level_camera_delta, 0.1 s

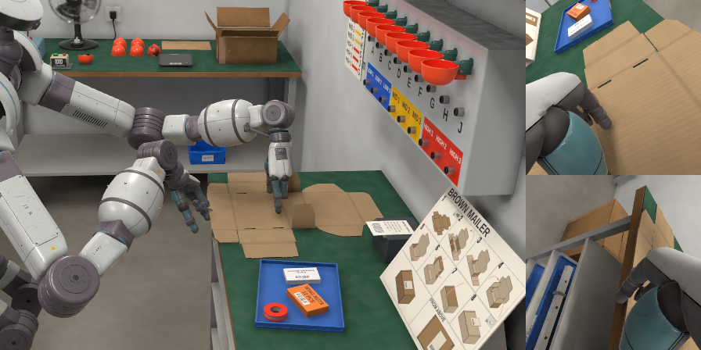R -138 940 1744, 45 85 -26, 24 16 96, 61, tips 22 2 153, 21 113 155, 9 55 93. L 75 923 1874, -3 99 12, -21 -12 97, 60, tips 22 -3 154, 21 -111 155, 9 -54 93. Base. Camera 952, 2 41 91, 100 -4 0

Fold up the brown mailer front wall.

R507480501500500500501i500501500m500500500 L500512501504500501502t500500500i501495499m500500500 B500500500
